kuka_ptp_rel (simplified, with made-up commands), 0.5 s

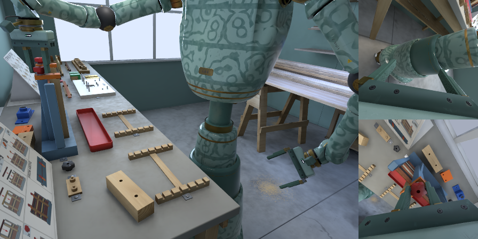R joints 60 41 -42 66 102 -128 14, 538 -400 1103, -1 0 -100, 68 -73 0, 37. L joints 1 46 -111 57 -112 -62 38, -6 276 738, 30 -72 -62, -45 -68 58, 110. Torso joints 501. Base. Camera 814 428 1258, -72 -58 -39, -64 77 4

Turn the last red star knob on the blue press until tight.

R: PTP_REL {A1 2.31, A2 1.16, A3 -4.68, A4 -0.38, A5 1.75, A6 2.48, A7 49.85}
R: GRIP(0.0)
L: PTP_REL {A1 0.06, A2 0.21, A3 -0.01, A4 0.32, A5 -0.02, A6 0.06, A7 -0.12}
SET_torso({t1 -1.0})
